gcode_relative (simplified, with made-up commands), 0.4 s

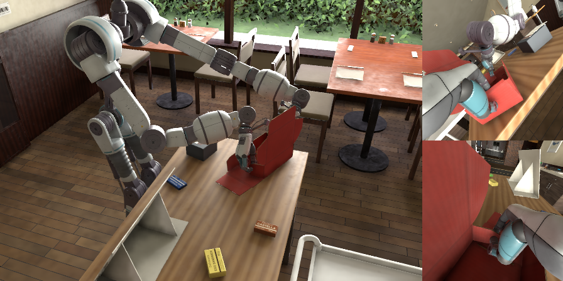R 729 -128 33, 36 -9 -93, -24 -97 0, 0, tips 26 50 132, 27 69 134, 9 56 79. L 800 110 60, -1 -43 -90, 35 84 -41, 3, tips 21 -43 151, 23 -78 154, 9 -54 87. Base. Camera 1056 -1509 1111, -30 78 -54, 94 35 -1

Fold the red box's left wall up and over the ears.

T1 G91 G1 X-2.2 Y-11.0 Z0.3 A0.0 B-0.1 C-1.3 S0.4
T2 G91 G1 X-0.5 Y-18.7 Z-0.4 A-0.1 B0.0 C-1.5 S0.0
T2 M100 (middle) 0.1 -0.2 -3.9
